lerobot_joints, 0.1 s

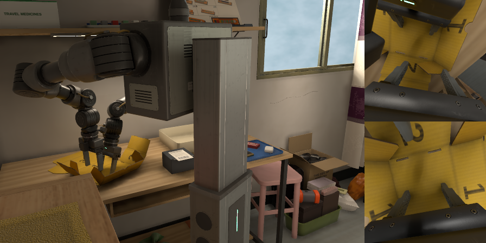R joints 64 5 -102 68 -50 -9 57, 495 17 17, 0 31 -95, 100 1 0, 75. L joints 79 13 -113 95 -65 -12 83, 450 105 88, -2 0 -100, -100 -2 2, 81. Torso joints 821. Base. Camera -579 758 593, 61 -74 -27, -78 -63 -3
{"right_j1.pos": 63.7, "right_j2.pos": 5.3, "right_j3.pos": -102.3, "right_j4.pos": 67.8, "right_j5.pos": -50.3, "right_j6.pos": -9.2, "right_j7.pos": 56.9, "right_grip.pos": 68, "left_j1.pos": 79.0, "left_j2.pos": 12.8, "left_j3.pos": -113.4, "left_j4.pos": 95.3, "left_j5.pos": -65.1, "left_j6.pos": -11.8, "left_j7.pos": 82.8, "left_grip.pos": 74, "t1.pos": 821.1, "forward.pos": 0.0, "left.pos": 0.0, "turn_left.pos": 0.0}

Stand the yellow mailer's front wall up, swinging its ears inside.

{"right_j1.pos": 62.9, "right_j2.pos": 4.7, "right_j3.pos": -102.8, "right_j4.pos": 65.9, "right_j5.pos": -49.4, "right_j6.pos": -8.8, "right_j7.pos": 55.8, "right_grip.pos": 68, "left_j1.pos": 78.9, "left_j2.pos": 11.8, "left_j3.pos": -113.5, "left_j4.pos": 89.4, "left_j5.pos": -63.9, "left_j6.pos": -10.3, "left_j7.pos": 78.4, "left_grip.pos": 73, "t1.pos": 819.9, "forward.pos": 0.1, "left.pos": 0.0, "turn_left.pos": 0.0}
